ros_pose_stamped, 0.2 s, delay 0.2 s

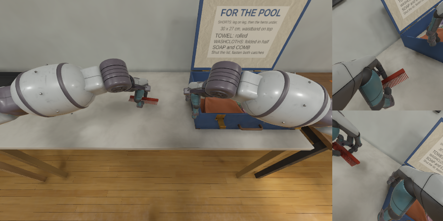R 602 -122 206, -1 4 -100, 100 7 -1, 93, tips 21 2 153, 30 115 155, 6 115 155. L 650 116 196, 3 -1 -100, -99 16 -3, 17, tips 24 -32 133, 26 -83 135, 9 -56 81. Base. Head 0 49. Camera 198 1 633, 66 0 -75, 0 -100 0
right_pose: {position: {x: 0.6024, y: -0.1221, z: 0.2058}, orientation: {x: -0.681, y: -0.732, z: -0.010, w: 0.017}}
right_gripper: {position: 0.0930}
right_thumb: {thumb_x: 0.0210, thumb_y: 0.0015, thumb_z: 0.1530}
right_index: {index_x: 0.0303, index_y: 0.1149, index_z: 0.1546}
right_middle: {middle_x: 0.0058, middle_y: 0.1150, middle_z: 0.1547}
left_pose: {position: {x: 0.6502, y: 0.1158, z: 0.1963}, orientation: {x: -0.648, y: 0.761, z: -0.014, w: 0.008}}
left_gripper: {position: 0.0168}
left_thumb: {thumb_x: 0.0241, thumb_y: -0.0318, thumb_z: 0.1333}
left_index: {index_x: 0.0256, index_y: -0.0826, index_z: 0.1351}
left_middle: {middle_x: 0.0086, middle_y: -0.0555, middle_z: 0.0810}
base: {forward: 0.0000, left: 0.0000, turn_left: 0.000}
head: {pan: -0.001, tilt: 0.848}

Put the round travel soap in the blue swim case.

right_pose: {position: {x: 0.6024, y: -0.1227, z: 0.2057}, orientation: {x: -0.681, y: -0.732, z: -0.011, w: 0.017}}
right_gripper: {position: 0.0931}
right_thumb: {thumb_x: 0.0211, thumb_y: 0.0015, thumb_z: 0.1530}
right_index: {index_x: 0.0303, index_y: 0.1151, index_z: 0.1546}
right_middle: {middle_x: 0.0059, middle_y: 0.1152, middle_z: 0.1548}
left_pose: {position: {x: 0.6502, y: 0.1153, z: 0.1964}, orientation: {x: -0.648, y: 0.761, z: -0.014, w: 0.008}}
left_gripper: {position: 0.0128}
left_thumb: {thumb_x: 0.0240, thumb_y: -0.0328, thumb_z: 0.1320}
left_index: {index_x: 0.0256, index_y: -0.0787, index_z: 0.1340}
left_middle: {middle_x: 0.0086, middle_y: -0.0555, middle_z: 0.0809}
base: {forward: 0.0004, left: -0.0308, turn_left: 0.013}
